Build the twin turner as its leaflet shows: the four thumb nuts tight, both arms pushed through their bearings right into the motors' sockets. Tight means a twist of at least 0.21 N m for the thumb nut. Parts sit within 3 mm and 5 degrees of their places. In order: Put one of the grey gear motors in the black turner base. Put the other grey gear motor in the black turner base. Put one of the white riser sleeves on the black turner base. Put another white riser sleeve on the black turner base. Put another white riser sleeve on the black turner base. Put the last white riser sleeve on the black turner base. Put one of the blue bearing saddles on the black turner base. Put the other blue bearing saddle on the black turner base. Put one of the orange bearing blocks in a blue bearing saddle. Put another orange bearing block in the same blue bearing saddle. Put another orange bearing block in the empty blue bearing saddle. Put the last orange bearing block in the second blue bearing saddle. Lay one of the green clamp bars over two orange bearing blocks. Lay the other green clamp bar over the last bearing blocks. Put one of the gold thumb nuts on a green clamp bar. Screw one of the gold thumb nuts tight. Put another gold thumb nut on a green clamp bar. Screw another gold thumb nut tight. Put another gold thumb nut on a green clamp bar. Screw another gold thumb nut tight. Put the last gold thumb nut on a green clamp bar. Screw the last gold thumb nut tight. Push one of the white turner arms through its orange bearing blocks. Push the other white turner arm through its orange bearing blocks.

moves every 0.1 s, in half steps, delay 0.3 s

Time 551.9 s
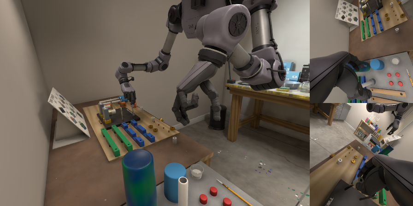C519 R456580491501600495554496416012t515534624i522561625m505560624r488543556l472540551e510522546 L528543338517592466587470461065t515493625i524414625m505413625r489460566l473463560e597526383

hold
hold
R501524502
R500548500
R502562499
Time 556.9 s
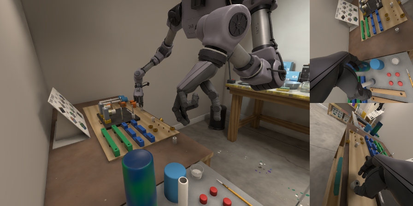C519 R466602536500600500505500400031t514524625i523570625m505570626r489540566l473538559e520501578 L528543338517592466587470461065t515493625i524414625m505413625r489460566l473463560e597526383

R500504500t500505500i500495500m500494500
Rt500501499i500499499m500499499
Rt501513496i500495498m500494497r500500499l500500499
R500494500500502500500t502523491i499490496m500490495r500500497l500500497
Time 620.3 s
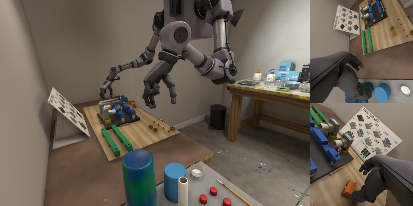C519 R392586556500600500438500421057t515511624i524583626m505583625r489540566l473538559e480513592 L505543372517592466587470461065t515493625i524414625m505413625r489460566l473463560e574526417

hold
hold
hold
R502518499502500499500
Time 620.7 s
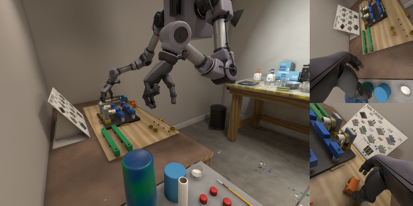C519 R392594557500600500440500420057t515511624i524583626m505583625r489540566l473538559e478515587 L505543372517592466587470461065t515493625i524414625m505413625r489460566l473463560e574526417

R501538497t500503500i500498500m500498500
R501544494t500506500i500495500m500495500
R501538497502500499500t500509500i499492500m500491500
R501530502t500510500i499490500m500490500
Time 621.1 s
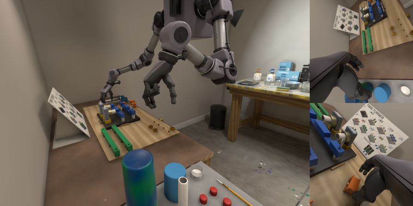C519 R392597557500600500440500420057t515511624i524583626m505583625r489540566l473538559e478515586 L505543372517592466587470461065t515493625i524414625m505413625r489460566l473463560e574526417

R500520500t500504500i500495500m500495500
R501512502t500499500i500499500m500499500
Rt501512498i500494499m500495498r500500498l500500499
Rt502525494i499488497m500489496r500500497l500500498
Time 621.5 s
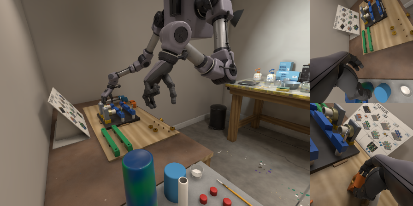C519 R392604556501600501440501420040t515519625i523575626m505574626r489540566l473538559e475517580 L505543372517592466587470461065t515493625i524414625m505413625r489460566l473463560e574526417

Rt503532490i499483496m500485495r500500497l500500497
R500500500t503530491i499484496r500500497
Ri499482496m500486496r500500497l500500498
Rt504528492i499484496m500487496r500500497l500500498
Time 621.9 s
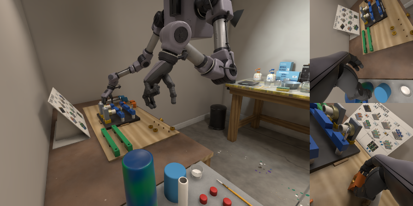C519 R392605556501600501440501420038t515521624i523574625m505573625r489540564l473538558e475517578 L505543372517592466587470461065t515493625i524414625m505413625r489460566l473463560e574526417

R497500499t503525493i499486497m500489497r500500497l500500498
Rt503522494i499488497m500491497r500501497l500501498
Rt503519495i499489498m500493498l500501498
Rt503518496i499490498r500501498l500501498
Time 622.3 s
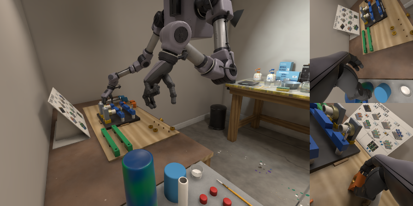C519 R392605556501600501440501420036t514521624i523573625m505571625r489540560l473538555e475517578 L505543372517592466587470461065t515493625i524414625m505413625r489460566l473463560e574526417

Rt503517497m500494499r500501498l500501498
R500484500500498500500
R500456500500494500500t502518496r500501499l500501499
R499428503500486500500t502517496r500501500
R498412501498474501500i499491498r500501500
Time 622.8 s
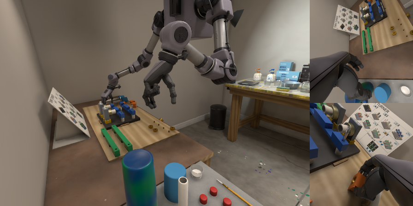C519 R391605556501600501440501420037t515520624i523574625m505571625r488541557l473539552e474517578 L505543372517592466587470461065t515493625i524414625m505413625r489460566l473463560e574526417

R501412497498466501500
R504416492499464498500
R510424483499462498500t502519496i499489499m500493498
R513432477499462498500t502520495i499489498
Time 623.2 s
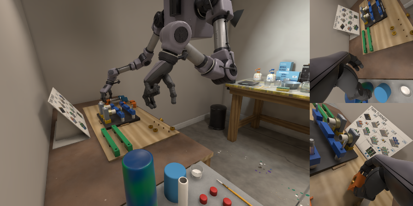C519 R392592556500600501449501414037t515520624i523574625m505571625r488542556l472540551e476514587 L505543372517593466587470461065t515493625i524414625m505413625r489460566l473463560e574526417

R519444468499462498500
R523454460499462498500t503518496
R531464450499462498500i499490498m500494498
R537474441499462498500t503517496
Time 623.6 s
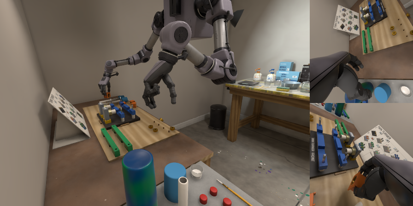C519 R393576553500600501474501404037t514520624i523574626m505571625r488543556l472540551e473507594 L505543372517592466587470461065t515493625i524414625m505413625r489460566l473463560e574526417

R538486435499464498500
R542492427499464498500
R543500429500464500500t502518496
R540508434500464500500
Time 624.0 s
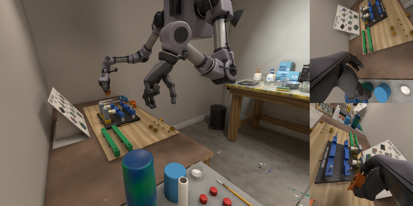C519 R400568543500600501500501400037t515520624i523574625m505571625r488543556l472540551e472508592 L505543372517592466587470461065t515493625i524414625m505413625r489460566l473463560e574526417

R536516439499464498500
R532522444499464498500
R529534454500468500500
R522548465500474500500
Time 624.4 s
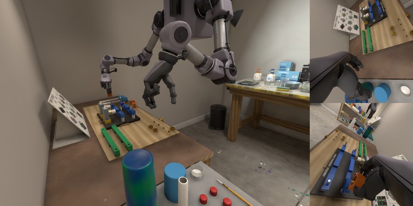C519 R408568529499600501527501404037t515520624i523574625m505571625r488543556l472540551e473515581 L505543372517592466587470461065t515493625i524414625m505413625r489460566l473463560e574526417

R514550478500482500500
R505538489500488500500
R501524497500492500500
hold
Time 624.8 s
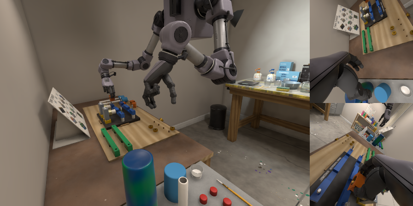C519 R414576519500600500548500413037t515520624i523574625m505571625r488543556l472540551e474522566 L505543372517592466587469461065t515493625i524414625m505413625r489460566l473463560e574526417

hold
hold
hold
hold
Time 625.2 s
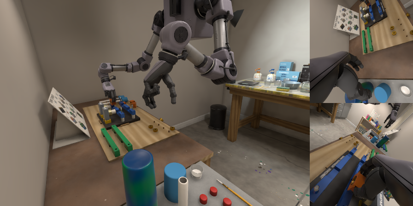C519 R415581517500600500554500416037t515520624i523574625m505571625r488543556l472540551e474522561 L505543372517592466587470461065t515493625i524414625m505413625r489460566l473463560e574526417

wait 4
R494504499499500488500
R488508496500502478500
R484506494501502473500
R489506495501502473500
R493508497500500483500
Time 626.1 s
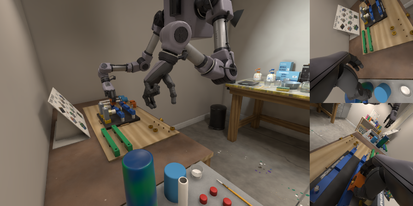C519 R415581517501600500554500416037t515520624i523574625m505571625r488543556l472540551e473522560 L505543372517592466587470461065t515493625i524414625m505413625r489460566l473463560e574526417

R497510499
R498508504
R496504505501500502500
R499500498510498508500
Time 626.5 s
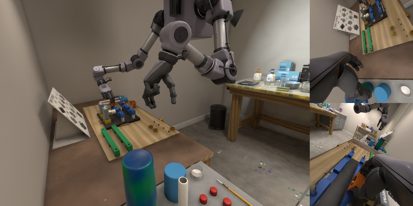C519 R413583516520598499552489415037t515520624i523574625m505571625r488543556l472540551e463516551 L505543372517592466587470461065t515493625i524414625m505413625r489460566l473463560e574526417

R507502493518496512500
R511502495516498509500
R508500502506500505500
R509500506495500511500t502519496
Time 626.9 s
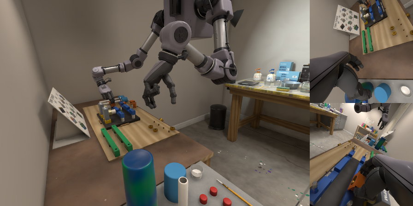C519 R413585517520598500552490415037t515520624i523574625m505571625r488543556l472540551e463517550 L505543372517592466587470461065t515493625i524414625m505413625r489460566l473463560e574526417

R512502506488500518500
R510504508488500518500
R506502505490500514500
R504502502494500509500
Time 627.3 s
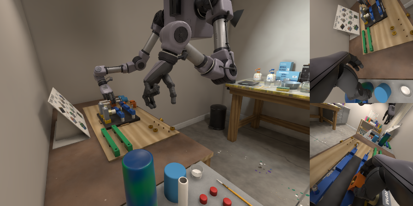C519 R414585517513599509554500416037t515520624i523574625m505571625r488543556l472540551e468520552 L505543372517592466587470461065t515493625i524414625m505413625r489460566l473463560e574526417

R503504501496500505500
R500506500
R500508500498500501500
hold
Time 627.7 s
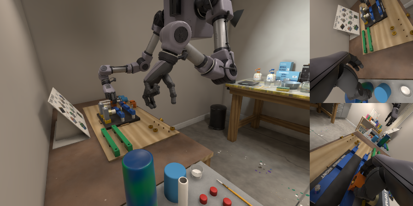C519 R416585518502600501554500416037t514520624i523574625m505571625r488543556l472540551e474523559 L505543372517593466587470461065t515493625i524414625m505413625r489460566l473463560e574526417

hold
hold
hold
hold
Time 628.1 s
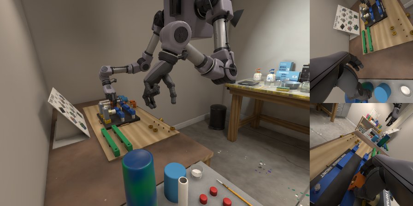C519 R416587517500600500554500416037t514520624i523574625m505571625r488543556l472540551e475523560 L505543372517592466587470461065t515493625i524414625m505413625r489460566l473463560e574526417

R501506502498498504500
R502512503497498507500
R502512503498500504500
R501510502t502514498i500492499m500495499
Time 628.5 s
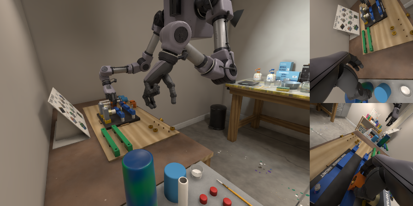C519 R416587517499600499554500416037t514520624i523574625m505571625r488543556l472540551e475523560 L505543372517592466587470461065t515493625i524414625m505413625r489460566l473463560e574526417

Rt501505500i500497500m500498500
Rt500499500i500501500m500501500
R500498500
Rm500501500
